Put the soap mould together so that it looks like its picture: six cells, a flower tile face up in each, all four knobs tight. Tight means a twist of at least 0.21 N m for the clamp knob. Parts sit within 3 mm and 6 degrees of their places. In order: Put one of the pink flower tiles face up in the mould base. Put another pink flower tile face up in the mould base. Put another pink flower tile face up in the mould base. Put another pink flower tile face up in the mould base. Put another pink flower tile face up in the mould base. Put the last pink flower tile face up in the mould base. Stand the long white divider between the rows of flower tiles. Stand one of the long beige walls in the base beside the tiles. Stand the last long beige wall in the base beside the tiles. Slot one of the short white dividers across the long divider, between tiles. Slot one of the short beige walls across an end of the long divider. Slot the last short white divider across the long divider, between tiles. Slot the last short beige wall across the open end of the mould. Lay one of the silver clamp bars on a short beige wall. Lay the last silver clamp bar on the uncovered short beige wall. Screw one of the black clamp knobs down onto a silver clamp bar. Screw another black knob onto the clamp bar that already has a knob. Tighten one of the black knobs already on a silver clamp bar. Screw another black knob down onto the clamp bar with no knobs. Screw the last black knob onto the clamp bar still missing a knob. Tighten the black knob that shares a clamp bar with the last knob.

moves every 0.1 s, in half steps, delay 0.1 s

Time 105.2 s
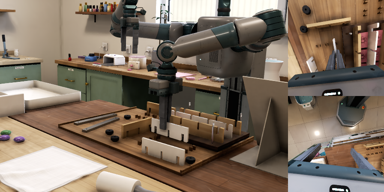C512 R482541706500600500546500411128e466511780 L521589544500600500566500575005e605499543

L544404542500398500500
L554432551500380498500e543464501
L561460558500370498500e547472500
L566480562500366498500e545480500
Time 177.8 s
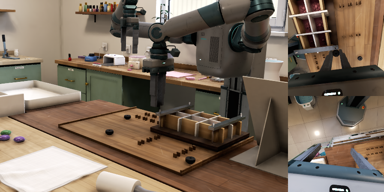C512 R482541706500600500546500411128e466511780 L515578568500600500433500426028e594484549

L517502487500478500500
L520504484500468500500
L518506485500466500500
L512508492
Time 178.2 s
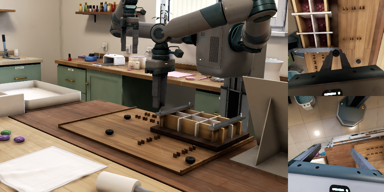C512 R482541706500600500546500411128e466511780 L517579566500600500444500417028e597485548

L507508497500486500500
L504510501
L504510501
L504512501
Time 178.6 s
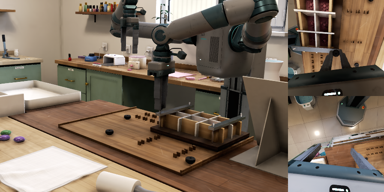C512 R482541706500600500546500411128e466511780 L518580565500600500449500414028e597485548

L502512500500508500500
L502510500500546500500
L502506500500592500500
L502500500500628500500e500536490
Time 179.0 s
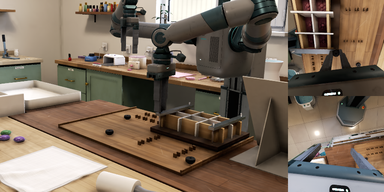C512 R482541706500600500546500411128e466511780 L518582565500600500440500420028e597486548

L502498500500644500500
L502498500500650500500
L502498500500652500500
L502498500500654500500
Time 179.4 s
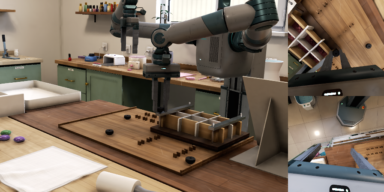C512 R482541706500600500546500411128e466511780 L517582565500600500401500485028e598491546

L502498500500654500500e497514497
L502498502500654500500
L502498502500654500500
L502498502500652500500e496512499
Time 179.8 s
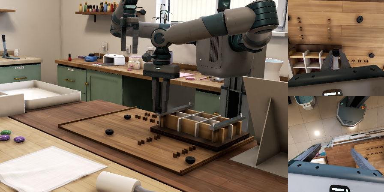C512 R482541706500600500546500411128e466511780 L517582565500600500430500571028e598495545

L502498502500652500500
L502498502500652500500
L502498502500654500500e498512498
L502498502502654500500
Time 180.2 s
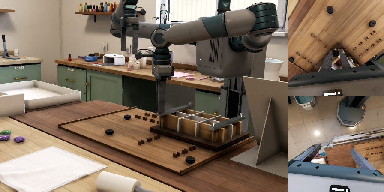C512 R482541706500600500546500411128e466511780 L517582565500600500505500600028e598497545

L503498503502654500500
L503498503502652500500e500510498
L503498503502652500500
L503498503502652500500
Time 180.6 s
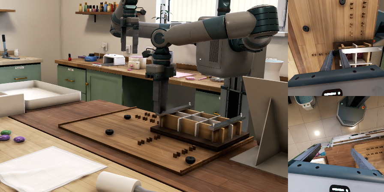C512 R482541706500600500546500411128e466511780 L517582565500600500578500563028e599498544

L503498503502654500500e496510499
L503498503500654500500
L503498503500654500500
L503498503500654500500
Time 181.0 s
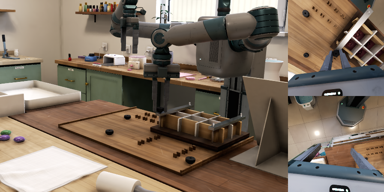C512 R482541706500600500546500411128e466511780 L517582565500600500599500484028e599500544

L504498501500654500500e498508500
L504498501500654500500
L504498501500654500500
L504498501500652500500e498506500
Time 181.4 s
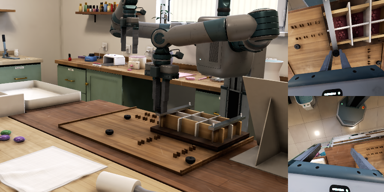C512 R482541706500600500546500411128e466511780 L518582565500600500554500416028e599501544

L504498501500646500500
L504498501500606500500
L504498501500562500500
hold
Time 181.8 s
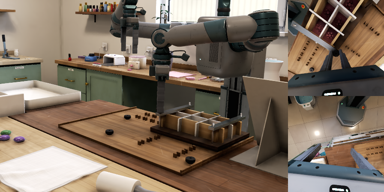C512 R482541706500600500546500411128e466511780 L518582565500600500493500400028e599502543

hold
hold
hold
L504498501500500500515
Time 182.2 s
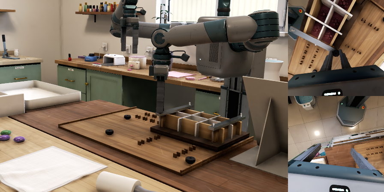C512 R482541706500600500546500411128e466511780 L518582565500600500489500401028e599502543

L504498501500500500508
hold
hold
hold
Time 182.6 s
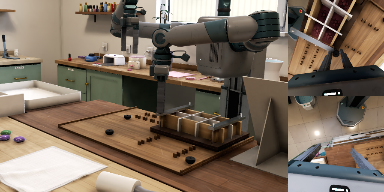C512 R482541706500600500546500411128e466511780 L518582565500600500489500401036e600502543

hold
L502498502500474500500
L502498502500430500500
L502498502500388500500e493494503
L502498500500362500500
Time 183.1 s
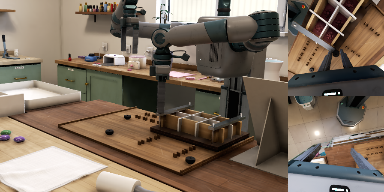C512 R482541706500600500546500411128e466511780 L518582565500600500508500400036e600502543

L502498500500352500500
L500498502500350500500e493492503
L500498502500348500500
L500498502500348500500
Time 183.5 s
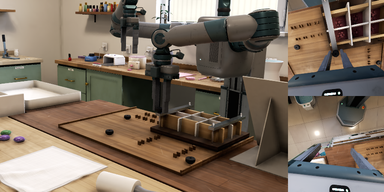C512 R482541706500600500546500411128e466511780 L518583565500600500583500444036e599501544

L502498502500348500500e495488503
L502498502500348500500
L502496500500348500500
L502498500500348500500
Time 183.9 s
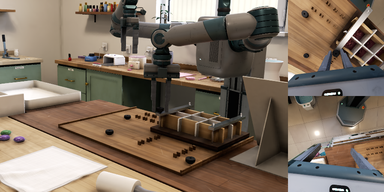C512 R482541706500600500546500411128e466511780 L518583565500600500597500524036e599499544

L502498500500346500500e495490503
L502498502500346500500
L502498502500348500500
L502498502500348500500
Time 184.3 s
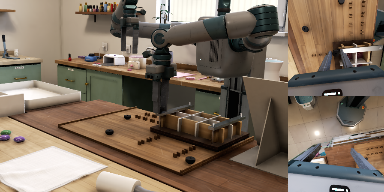C512 R482541706500600500546500411128e466511780 L518583565500600500547499588036e598498544

L502498500500348500500e495490503
L502496500500348500500
L502496500498348500500
L502498502498348500500e493486505
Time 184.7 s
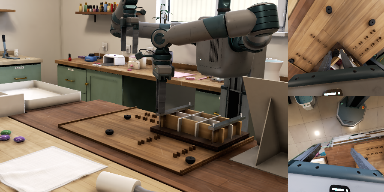C512 R482541706500600500546500411128e466511780 L518583565500600501477499597036e598496545

L500498502498348500500
L500498502500348500500
L502498502500348500500e490484506
L502498502500348500500
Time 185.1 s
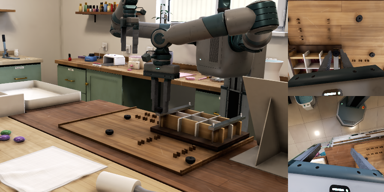C512 R482541706500600500546500411128e466511780 L517583565500600500408500539036e598494545

L502498502500346500500
L502498502500346500500
L502498500500346500500e490486506
L502498500500348500500
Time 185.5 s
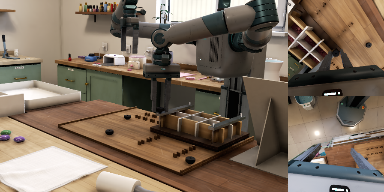C512 R482541706500600500546500411128e466511780 L517583565500600500405500467036e598492546

L502498500500374500500
L502498502500418500500
hold
L502498502
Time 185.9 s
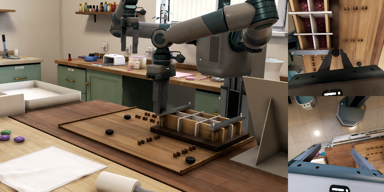C512 R482541706500600500546500411128e466511780 L517583565500600500445500416036e597490546

L502498500500496500500
hold
hold
L502498500500500500464
hold
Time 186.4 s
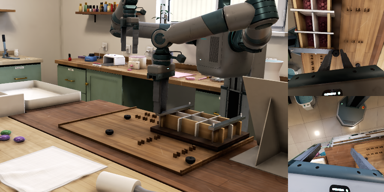C512 R482541706500600500546500411128e466511780 L517583565500600500447500415036e597490546

L502498502
hold
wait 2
L502496502500508500500
L502496502500546500500
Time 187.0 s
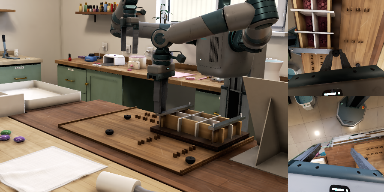C512 R482541706500600500546500411128e466511780 L517583565500600500446500416028e597490546

L502496502500592500500
L502496502500628500500e497514497
L502496502500646500500
L502496502500652500500e494512499
